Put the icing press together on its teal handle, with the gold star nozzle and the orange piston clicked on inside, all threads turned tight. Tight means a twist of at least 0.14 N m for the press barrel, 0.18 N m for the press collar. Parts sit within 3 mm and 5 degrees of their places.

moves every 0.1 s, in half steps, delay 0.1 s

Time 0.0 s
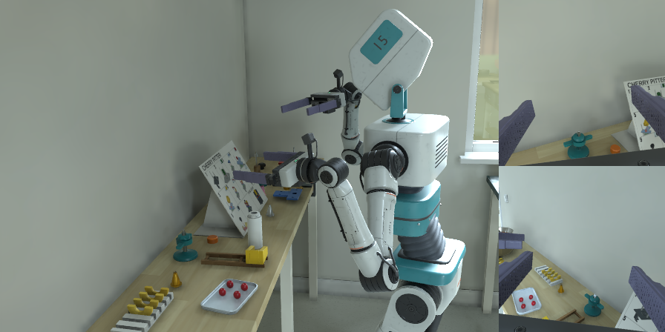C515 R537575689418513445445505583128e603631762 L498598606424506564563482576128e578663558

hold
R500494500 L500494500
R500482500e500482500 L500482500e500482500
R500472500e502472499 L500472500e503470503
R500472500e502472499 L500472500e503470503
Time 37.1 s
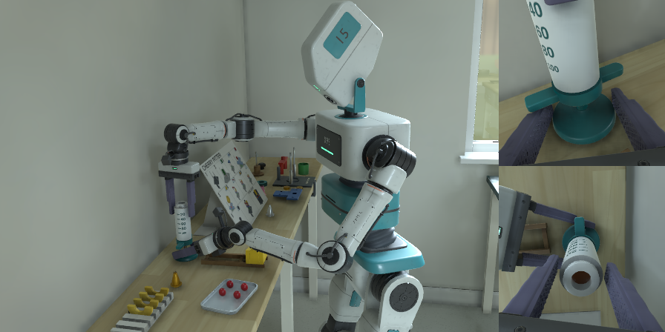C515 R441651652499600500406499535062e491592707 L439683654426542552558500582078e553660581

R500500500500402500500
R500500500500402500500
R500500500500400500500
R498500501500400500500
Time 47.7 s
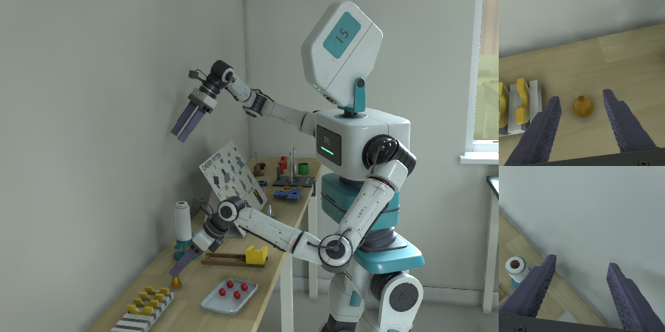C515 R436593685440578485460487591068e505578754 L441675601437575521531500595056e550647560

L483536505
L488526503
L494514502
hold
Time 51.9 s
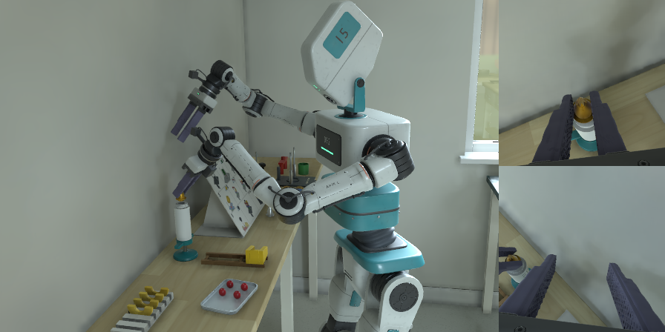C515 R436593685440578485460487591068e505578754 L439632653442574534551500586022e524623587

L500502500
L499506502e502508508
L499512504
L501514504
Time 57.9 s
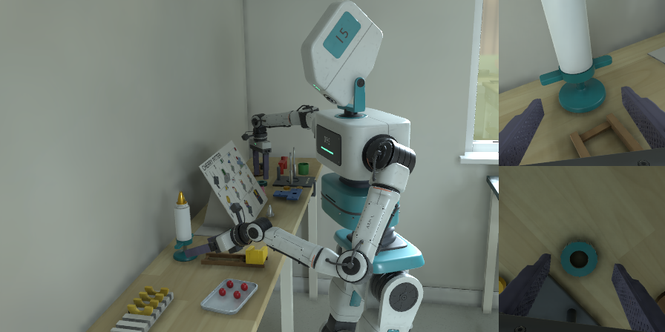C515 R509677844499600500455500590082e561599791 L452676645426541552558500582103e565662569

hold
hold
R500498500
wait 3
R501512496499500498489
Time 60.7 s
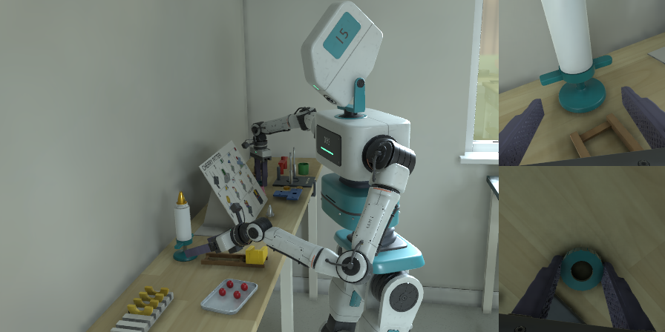C515 R510687843500600500456500590051e560600791 L452676645426541552558500582103e565662569

R510430460500484500500
R514422434500472500500e574500499
R515424417499464498500e573504495
R514434405498460499500
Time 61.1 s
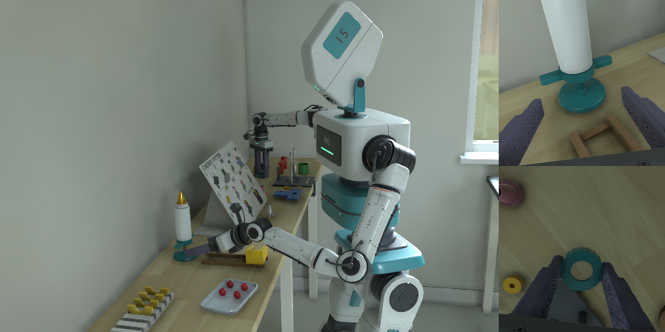C515 R511675837500600500448499585051e573600791 L452676645426541552558500582103e565662569

R508444398498456499500
R505452395498456499500
R503454394498456499500e526500495
R501458394498454499500e514492498
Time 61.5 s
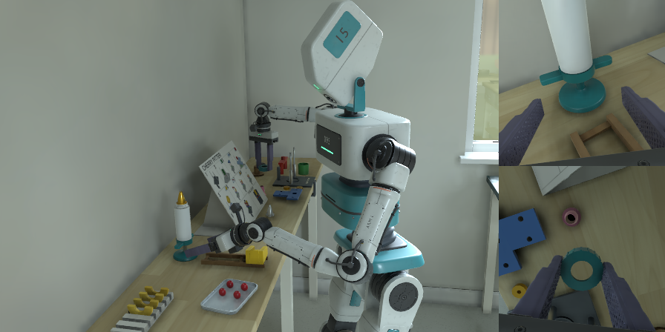C515 R513659814500600502422499562051e584599790 L452676645426541552558500582103e565662569

R496462393498452499500e504484499
R492464392495452497500e494476502 Le502494499
R486468392496454499500e482474503
R483474391498454499500
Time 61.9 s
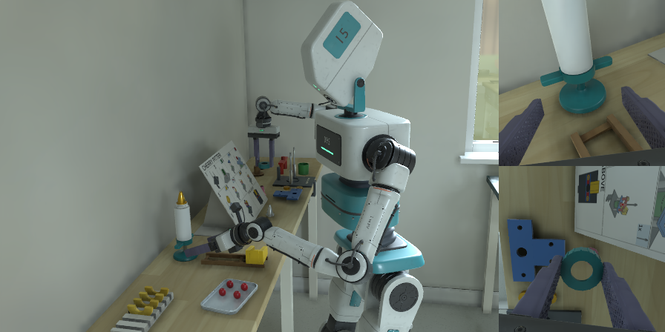C515 R512650791500600502405499531051e587596789 L452676645425541552558501582103e565662569

R480476394498452499500
R478476394498452499500
R476476395498454499500
R472478396498454499500
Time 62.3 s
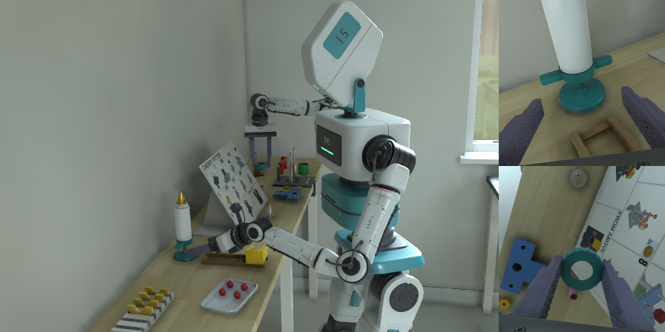C515 R508644768500600501400500496051e578594791 L452676645426541552558500582103e565662569

R469480399498454499500
R467482399498454501500
R465482400498456501500
R463482398498456501500
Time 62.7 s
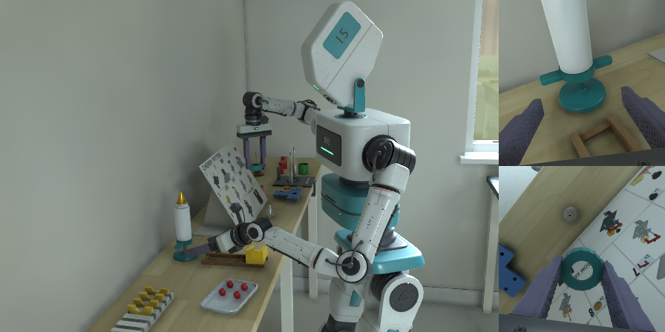C515 R502639746500600501408500462051e557594790 L452676645425541552558501582103e565662569

R459482401500456500500e384496460 Le501500502
R455482402500456500500e390490451
R454480405498456501500
R452482403498456501500
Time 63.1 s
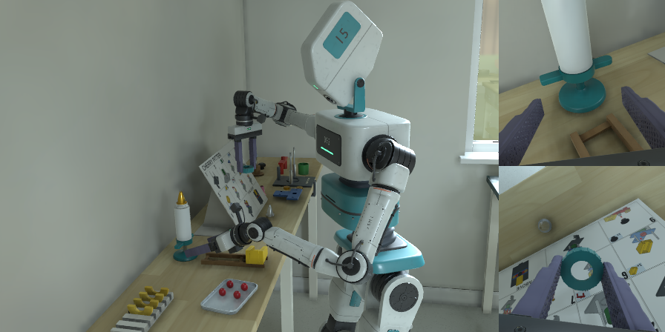C515 R493635724500600501426501433051e531594782 L452676645426541552558500582103e565662569

R450484404498456501500e415474429
R448484404498456501500e429456428
R444484407499458502500e439454425
R441484410499460502500e449452425
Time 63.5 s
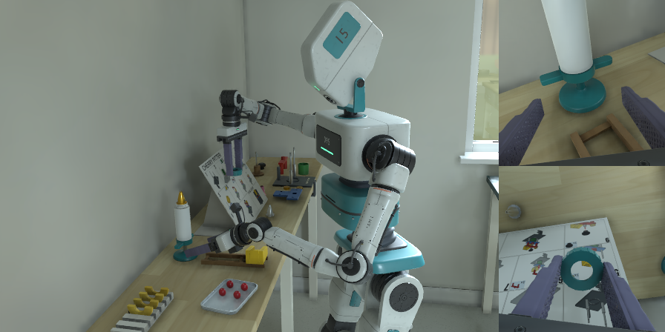C515 R482631702501600501452501412051e512588766 L452676645425541552558501582103e565662569

R438486413499460502500e451462416
R436486414499458502500e454478413
R434488414499460502500
R432488415499462502500
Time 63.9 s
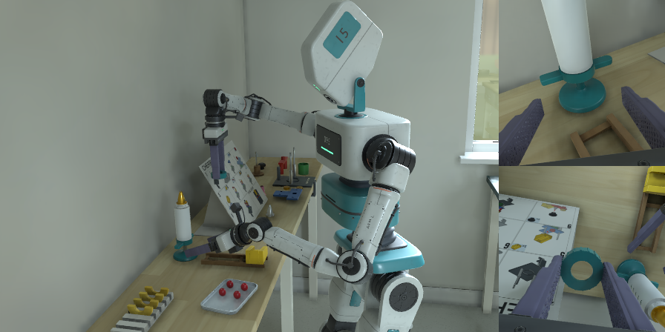C515 R468628683500600501482501402051e501580747 L452676645425541552558501582103e565662569

R430488417499462502500
R427490420499462502500
R427496426499466502500
R429500434499468502500
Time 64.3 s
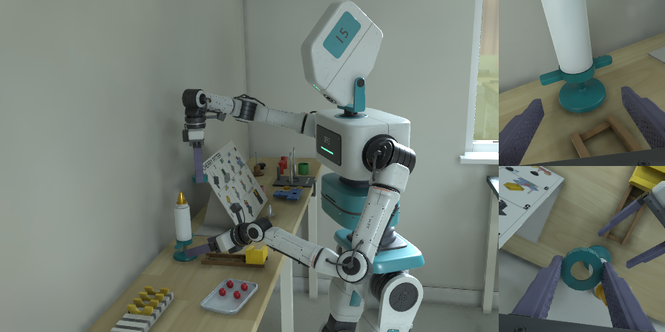C515 R453625664500600500511500401051e494578724 L452676645425541552558501582103e565662569

R442508451499476502500
R459514470501484502500
R476512486
hold
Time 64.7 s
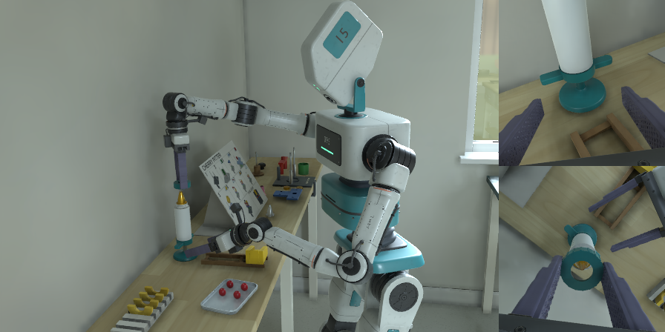C515 R441627653501600500530500404051e494578703 L452677645426541552558500582103e565662569

hold
hold
hold
hold
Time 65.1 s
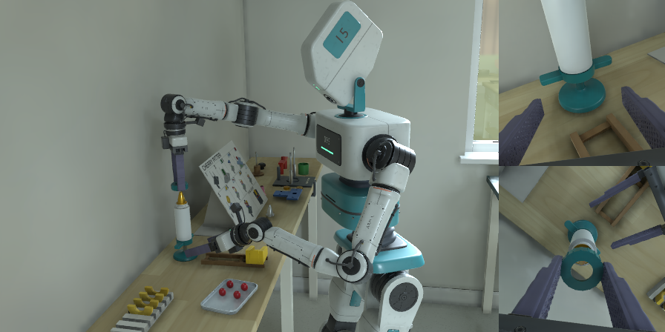C515 R440627652500600500530500405051e494578701 L452676645426541552558500582103e565662569

R502510499498500501500 L491504505
R502522501 L482510511
R501532502 L476514517502500499500
R500536500 L472516518
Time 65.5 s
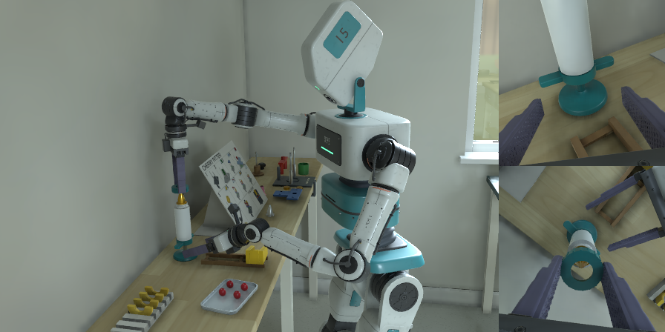C515 R441629652499600500530500405051e494579704 L450677646426541552558500582103e563662571

R500534500 L470516518
R500532500 L470516520
R500528500 L471516522
R500522500 L472516520
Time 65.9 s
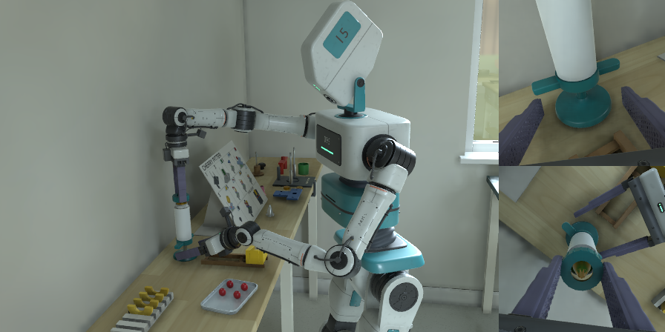C515 R441638653500600500530500405051e492583706 L443681651426541553558500582103e558661576

R502518499 L479512514
R500516500 L486508510500500500463
R500510500 L493504504
R500512500 L498502501500500500500
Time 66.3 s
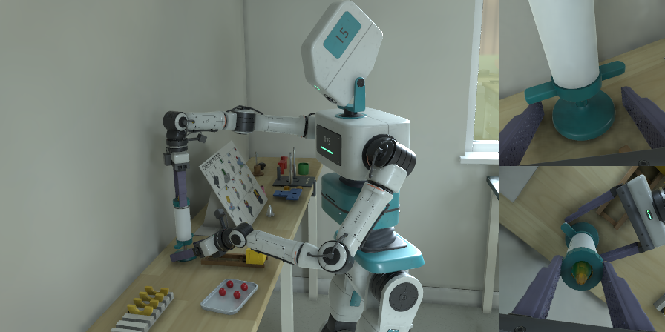C515 R441641652499600500530500405051e492585706 L439684654426541553558500582102e554659580

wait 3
L500506500
hold
hold
R500512500499516498500
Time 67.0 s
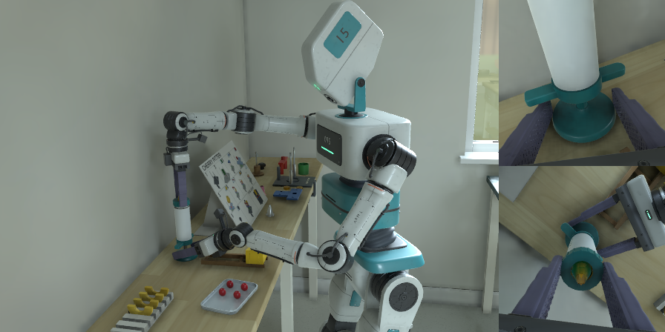C515 R441641652499600500530500405051e492585707 L439683654425540553558500582079e554659580

R498512501499536498500
R498512501499564498500
R501512502499590498500
R501512502499600498500
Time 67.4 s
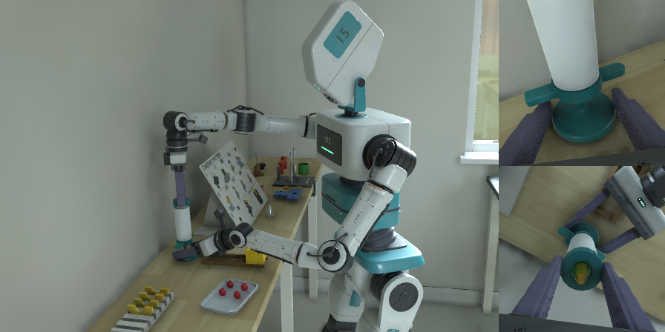C515 R441641652499600500512500401051e492585706 L439683654425540553558500582079e554659580

R499514502499602498500
R501514502500602500500
R501512502498602501500
R499512502498602499500
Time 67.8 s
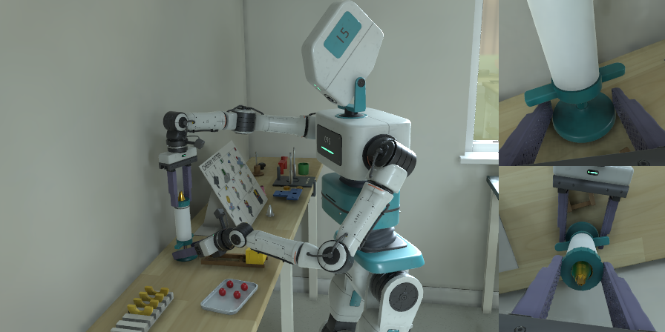C515 R441641652499600501434500425051e492585706 L439683654425540553558500582079e554659580

R499512502499602498500
R501512502500602500500
R501510502500602500500
R501510502500602500500
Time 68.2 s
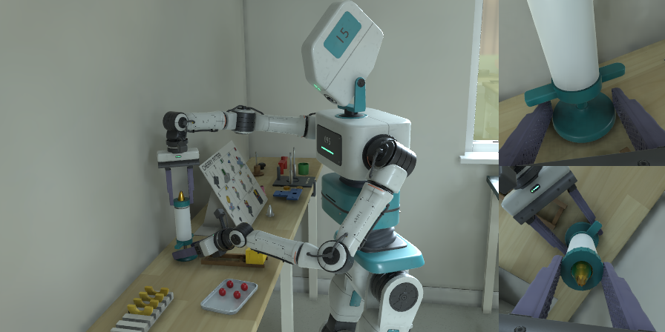C515 R441641652500600500400500491051e492585706 L439683654425540553558500582079e554659580

R501510502500602500500
R501508502500602500500
R501508502500602500500
R501506502500602500500
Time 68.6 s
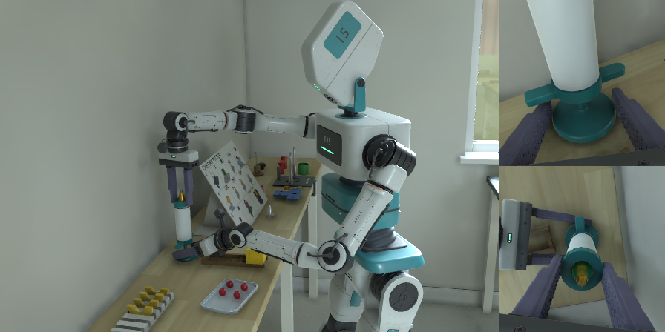C515 R441641652500600500422500563051e492584707 L439683654425540553558501581079e554659580

R500506500499598498500e502492499
R500504500501576498500
R500502500502550499513
R502502501500526500500
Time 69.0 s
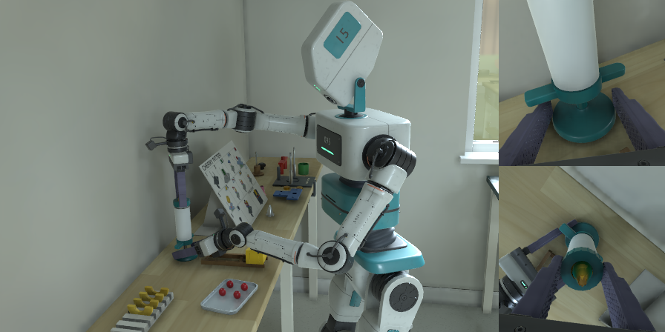C515 R441641652500600500479500598051e492583706 L439683654425540553558500581079e554660580

hold
hold
R500502500
hold
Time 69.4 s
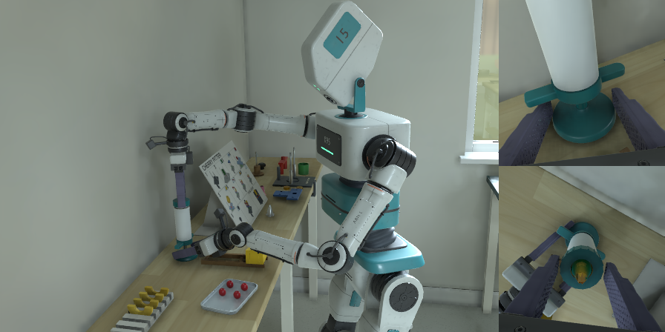C515 R441641652500600500491500600064e492583707 L439683654425540553558501581079e554660580

R498500501502494499500
R498500501500466500500
R500500500500436500500
R500500500500414500500
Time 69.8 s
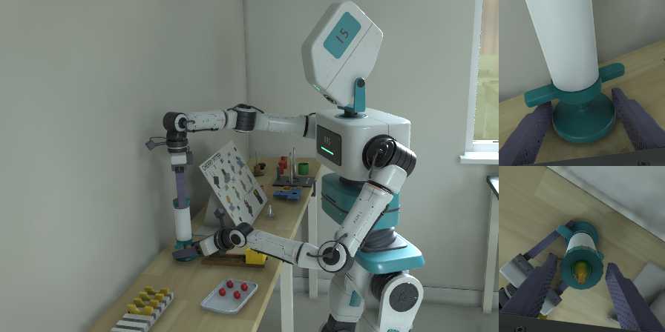C515 R441641653500600500480500598064e492583706 L439683654425540553558501582079e554660580

R499500498500402500500
R498502501500398500500
R498502501500398500500
R498500501500398500500
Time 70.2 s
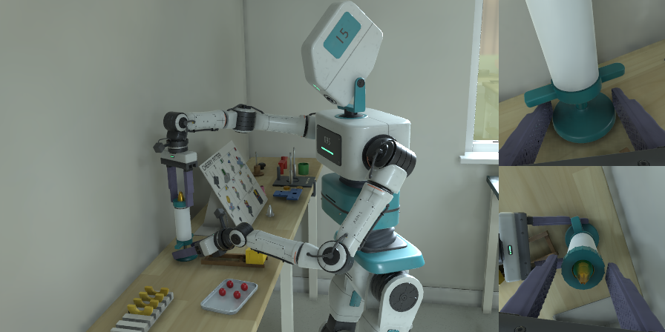C515 R441641653500600500421500561064e492584707 L439683654425540553558501582079e554660580

R500500500500398500500
R500502500500398500500
R498502499500396500500
R498500499500396500500
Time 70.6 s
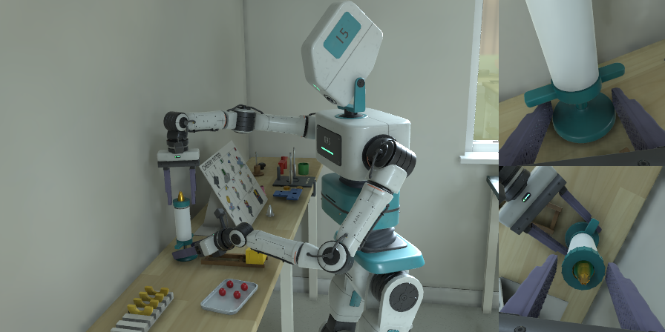C515 R441641653499600500400499498064e492584707 L439683654425540553558501582079e554660580

R499500498500398500500
R500502500502398499500
R498502501502398499500
R498500501500398500500
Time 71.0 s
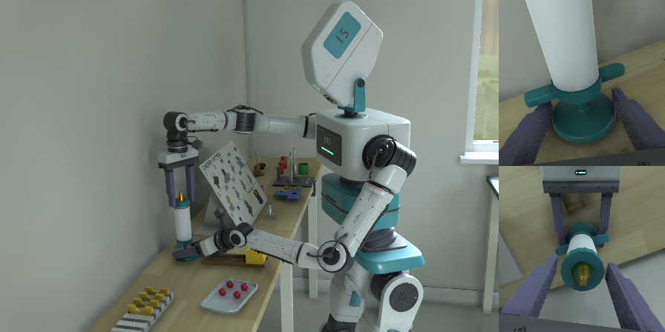C515 R441641652499600500438500422064e492585707 L439683654425540553558501582079e554660580

R498500501500400500500
R500502500500418500500
R499502498500442500500
R498500501500468500500
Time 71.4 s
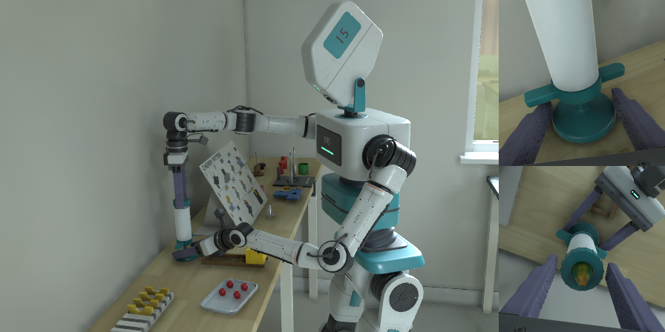C515 R441641652500600500505500400064e492585707 L439683654425540553558501582079e554660580

hold
hold
R500500500500502500471
hold
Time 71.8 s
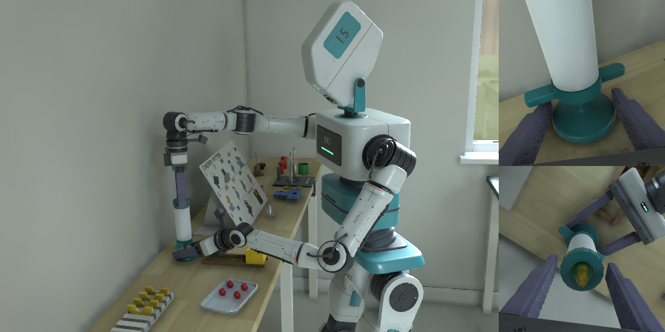C515 R441641652500600500519500402064e492585707 L439683654425540553558501582079e554660580

R500500500500500500500
hold
hold
hold
